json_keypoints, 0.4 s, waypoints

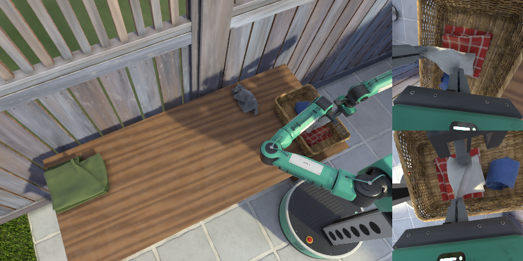R 471 -49 952, -1 25 -97, 100 0 -2, 3. L 496 46 951, -1 -31 -95, 0 95 -31, 2. Base. Camera 142 994 2326, 39 -19 -90, -44 -90 1
{"right": {"points": [472.5, -79.0, 1067.9, 459.4, -49.0, 951.9, 482.1, -49.0, 951.5]}, "left": {"points": [496.6, 83.3, 1065.4, 495.9, 56.5, 947.9, 495.9, 35.6, 954.7]}, "base": [0.0, 0.0, 0.000]}

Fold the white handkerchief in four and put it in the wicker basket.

{"right": {"points": [446.9, -79.0, 1040.6, 432.5, -49.1, 924.6, 457.6, -49.1, 924.2]}, "left": {"points": [470.8, 83.2, 1037.2, 470.2, 56.6, 919.7, 470.1, 35.6, 926.5]}, "base": [0.0, -0.2, 0.000]}
